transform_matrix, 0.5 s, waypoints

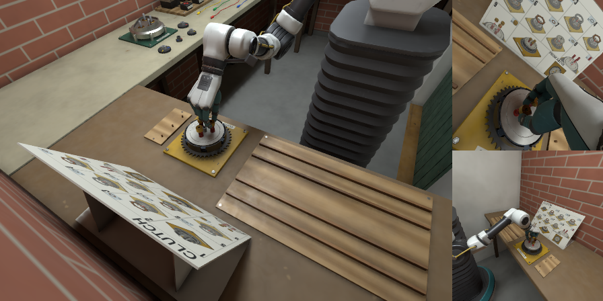R 517 -346 89, 0 1 -100, 100 4 0, 5, tips 14 32 124, 17 62 125, 6 44 65, -9 40 58, -21 40 52. Base. Camera 917 -18 558, -53 -38 -76, -52 85 -6
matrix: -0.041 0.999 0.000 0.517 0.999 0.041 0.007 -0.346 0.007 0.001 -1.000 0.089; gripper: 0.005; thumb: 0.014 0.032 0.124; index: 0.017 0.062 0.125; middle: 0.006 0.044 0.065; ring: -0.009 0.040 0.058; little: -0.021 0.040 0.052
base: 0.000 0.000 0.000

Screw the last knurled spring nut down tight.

matrix: 0.773 0.635 0.000 0.517 0.635 -0.773 0.005 -0.346 0.003 -0.004 -1.000 0.089; gripper: 0.000; thumb: 0.017 0.046 0.120; index: 0.018 0.050 0.121; middle: 0.006 0.045 0.063; ring: -0.010 0.042 0.056; little: -0.021 0.041 0.051
